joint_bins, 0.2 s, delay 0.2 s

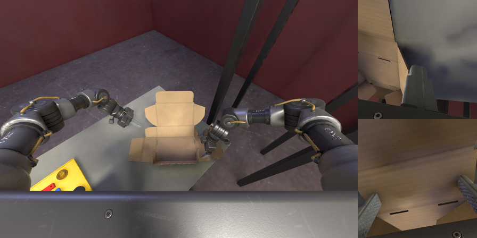R joints 64 28 -109 95 -46 -18 57, 425 -139 17, -1 25 -97, -100 -2 0, 109. L joints 62 34 -91 56 -56 28 20, 543 245 66, -11 -61 -78, 99 -5 -10, 0. Torso joints 880. Base. Head 0 56. Camera 118 1 764, 56 0 -83, 0 -100 0

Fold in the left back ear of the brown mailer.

128 128 128 128 128 128 128 254 125 124 128 124 131 127 128 2 128 128 128 128 128 128
